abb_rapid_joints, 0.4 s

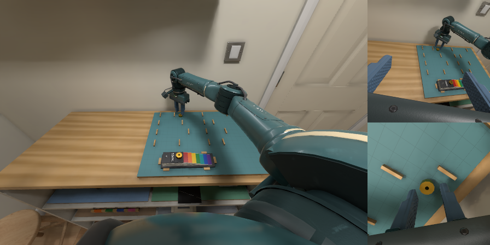R joints 81 28 -76 38 -104 90 -98, 629 -331 52, -1 -2 -100, 96 29 -1, 35. L joints 76 47 -13 136 -88 91 38, 344 134 422, 63 -66 -41, -72 -70 3, 110. Torso joints 379. Base. Head -31 40. Camera 102 -43 467, 66 -39 -64, -51 -86 0
T_ROB_R: MoveAbsJ [81.0,27.6,-75.5,38.0,-104.1,90.5,-97.7], vmax, fine, tool0;
T_ROB_R: g_MoveTo 35.2;
T_ROB_L: MoveAbsJ [76.3,47.3,-12.6,136.3,-88.3,90.9,37.9], vmax, fine, tool0;
T_ROB_L: g_MoveTo 110.0;
Set_torso [379.0];
Set_base [0.0,0.0,0.0];
Set_head [-30.8,40.0];

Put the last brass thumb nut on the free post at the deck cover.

T_ROB_R: MoveAbsJ [78.5,28.3,-75.6,39.0,-104.1,87.8,-97.3], vmax, fine, tool0;
Set_head [-30.6,40.0];
